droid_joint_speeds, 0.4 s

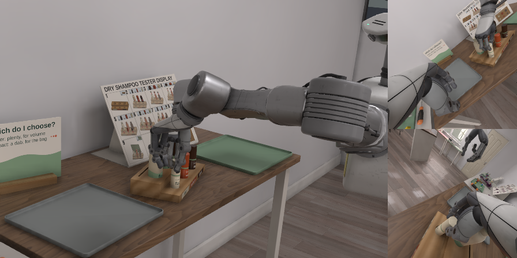R joints 71 23 -53 89 88 -72 -25, 620 115 944, 0 1 -100, -12 99 1, 18, tips 16 33 134, 27 67 135, 6 67 135, -11 47 60. L joints 78 111 -79 139 79 -46 41, 502 398 1053, -1 0 -100, -97 25 1, 31, tips 15 -27 134, 26 -74 135, 7 -74 135, -11 -44 71. Torso joints 679. Base. Camera -22 1462 1497, 39 -88 -28, -90 -42 7

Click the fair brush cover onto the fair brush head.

[0.04, -0.06, 0.04, -0.18, 0.19, -0.13, -0.39, 0.97, -0.003, -0.010, 0.005, 0.001, 0.006, 0.001, 0.000, 0.005, 0.002, 0.000, 0.000, 0.000, 0.00, 0.00, 0.00, 0.00, 0.00, 0.00, 0.00, 0.70, 0.000, 0.000, 0.000, 0.000, 0.000, 0.000, 0.000, 0.000, 0.000, 0.000, 0.000, 0.000, 0.000, 0.000, 0.000, 0.000]
